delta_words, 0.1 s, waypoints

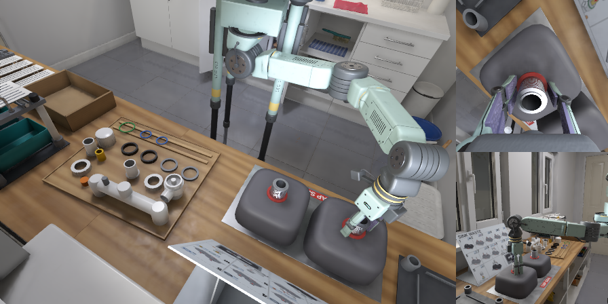R 368 557 304, 0 100 0, -90 0 -43, 56. Base. Camera 659, 5 72 69, 100 -7 0

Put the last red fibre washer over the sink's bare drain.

R down 1 cw 1 open 12 B500500500
